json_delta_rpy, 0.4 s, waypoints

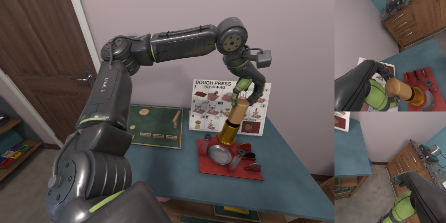R 423 -296 251, 0 0 -100, 100 0 0, 96, tips 15 -12 123, 21 106 124, 4 106 125, -13 107 122, -28 104 102. L 505 185 330, 0 0 -100, -89 46 0, 40, tips 16 -18 124, 24 -73 125, 7 -73 125, -10 -43 56, -22 -41 51. Base. Head 51 38. Camera 77 67 573, 50 61 -62, 77 -63 0

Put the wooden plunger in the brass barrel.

{"right": {"position": {"x": 0.0, "y": -0.2, "z": 0.0}}, "left": {"position": {"x": -1.8, "y": -1.2, "z": -20.5}, "rotation": {"roll": -0.1, "pitch": 0.0, "yaw": 0.0}, "grip": 0.27, "thumb": {"thumb_x": 0.9, "thumb_y": -20.9, "thumb_z": -4.0}, "index": {"index_x": -1.4, "index_y": 10.4, "index_z": -2.0}, "middle": {"middle_x": -0.3, "middle_y": 10.8, "middle_z": -3.0}, "ring": {"ring_x": -0.1, "ring_y": -0.3, "ring_z": -0.2}, "little": {"little_x": 0.7, "little_y": 0.8, "little_z": 0.9}}}
